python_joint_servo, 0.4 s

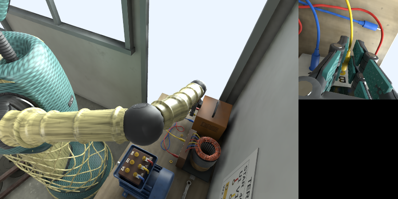R joints 109 10 53 82 118 54 -96, 828 96 841, 5 12 -99, 44 89 13, 12. Torso joints 592. Camera 582 -553 1709, 0 64 -76, 100 2 2
arm.servo_j([1.897, 0.175, 0.923, 1.427, 2.057, 0.944, -1.675])
arm.gripper.move(0.012)
torso.move(0.592)

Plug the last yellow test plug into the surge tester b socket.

arm.servo_j([1.887, 0.179, 0.926, 1.400, 2.058, 0.955, -1.698])
arm.gripper.move(0.000)
